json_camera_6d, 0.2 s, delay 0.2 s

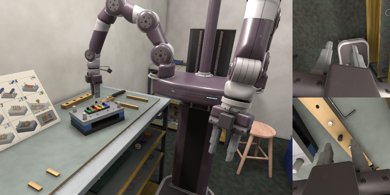R -290 -18 1020, -3 93 37, -61 -31 73, 38. L 207 151 492, -18 96 20, -72 -27 64, 36. Base. Camera 462, 3 -93 -36
{"right": {"position": [-0.290, -0.018, 1.020], "rotation": [-0.790, 0.201, -0.579, -0.612, -0.308, 0.729], "gripper": 0.038}, "left": {"position": [0.207, 0.151, 0.492], "rotation": [-0.672, 0.031, -0.740, -0.718, -0.268, 0.642], "gripper": 0.036}, "base": [0.000, 0.000, 0.000]}

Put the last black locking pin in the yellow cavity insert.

{"right": {"position": [-0.292, 0.008, 1.032], "rotation": [-0.791, 0.207, -0.576, -0.611, -0.301, 0.732], "gripper": 0.024}, "left": {"position": [0.206, 0.151, 0.492], "rotation": [-0.672, 0.031, -0.739, -0.718, -0.269, 0.642], "gripper": 0.036}, "base": [0.000, 0.000, 0.000]}
